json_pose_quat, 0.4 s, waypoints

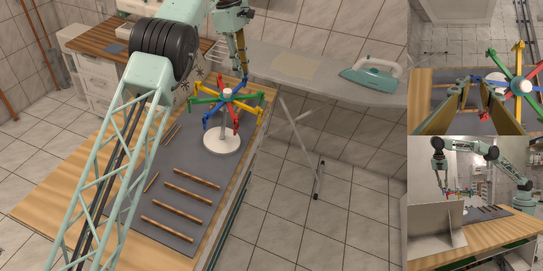R 1022 -180 1133, -11 -32 -94, -94 35 -1, 26. Base. Camera 70 -247 1726, 68 15 -72, 24 -97 3
{"arm": {"position": [1.022, -0.180, 1.133], "rotation": [0.138, 0.561, -0.810, 0.102], "gripper": 0.026}, "base": [0.000, 0.000, 0.000]}

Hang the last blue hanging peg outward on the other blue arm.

{"arm": {"position": [1.022, -0.179, 1.126], "rotation": [0.139, 0.562, -0.809, 0.103], "gripper": 0.000}}
